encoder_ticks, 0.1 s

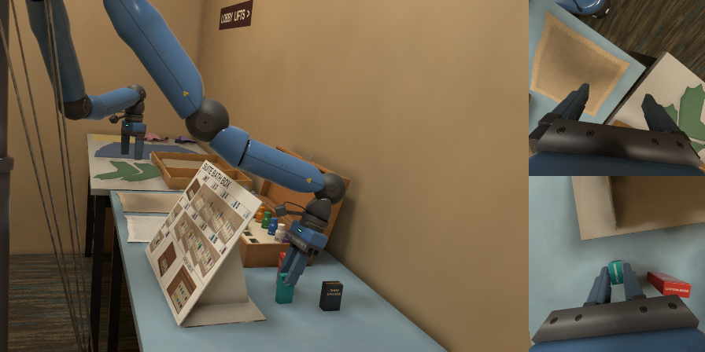R joints 40 32 42 -8 -93 -22, 399 -527 886, -34 10 -93, 29 96 0, 25. L joints 28 18 85 0 -102 -28, 490 430 981, 0 0 -100, 0 100 0, 94. Torso joints 845. Base. Camera -420 -1286 1344, 67 72 -20, 74 -66 11
2506,2412,2521,1955,994,1795,25,2362,2247,3011,2048,886,1734,94,845,0,0,2048

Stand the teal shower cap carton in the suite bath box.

2506,2411,2523,1955,992,1795,22,2362,2247,3011,2048,886,1734,94,845,0,0,2048
